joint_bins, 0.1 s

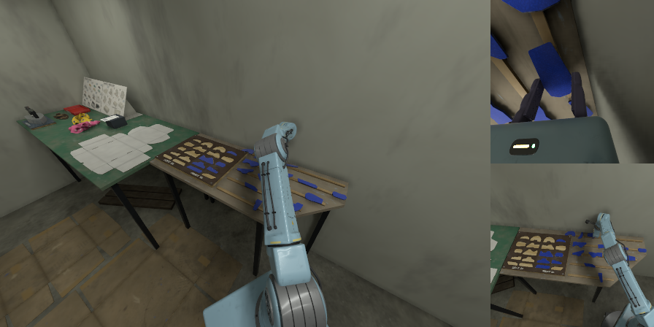R joints 19 60 -38 59 30 72 73, 666 -381 52, 30 -1 -95, 45 -88 15, 45. Torso joints 419. Head -26 38. Camera 17 147 620, 71 -35 -62, -44 -90 0

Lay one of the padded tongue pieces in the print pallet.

121 127 127 127 127 130 135 149 128 128 128
